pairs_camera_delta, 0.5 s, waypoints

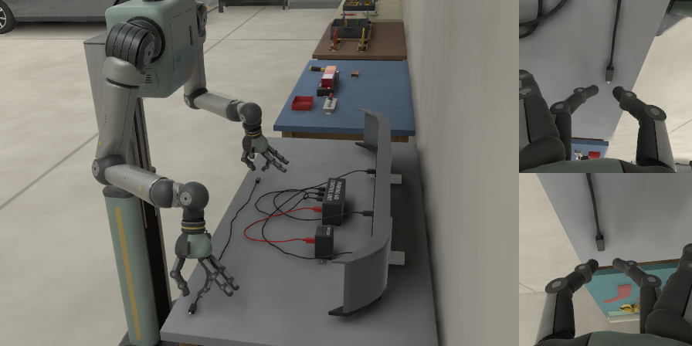R -164 291 1370, -1 100 8, 97 3 -24, 20, tips 0 -20 145, 23 102 129, 0 18 146, -23 101 131. L -4 -21 2024, 11 78 62, -98 -3 22, 20, tips 0 20 144, 23 -100 131, 0 -18 146, -23 -101 131. Base. Camera 896, -4 -91 -42

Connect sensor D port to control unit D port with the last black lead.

R: position x=-3 y=+37 z=+26 rotation rx=+0.2 ry=-0.7 rz=+0.2 grip=-1 thumb thumb_x=+0 thumb_y=+0 thumb_z=+0 index index_x=+0 index_y=+0 index_z=+0 middle middle_x=+0 middle_y=+0 middle_z=+0 ring ring_x=+0 ring_y=+2 ring_z=-2 | L: position x=-4 y=+42 z=+18 rotation rx=+5.6 ry=+0.2 rz=-0.9 grip=+1 thumb thumb_x=+0 thumb_y=+0 thumb_z=+0 index index_x=+0 index_y=-3 index_z=-3 middle middle_x=+0 middle_y=+0 middle_z=+0 ring ring_x=+0 ring_y=-2 ring_z=-1 | base forward=+0 left=+0 turn_left=+0.0
